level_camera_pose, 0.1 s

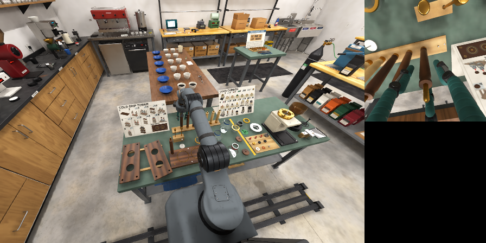R -8 781 779, -4 98 21, -74 11 -66, 56. Base. Camera 947, 0 73 68, 100 0 0
R498695445496598521426511434056 B500500500

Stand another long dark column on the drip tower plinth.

hold
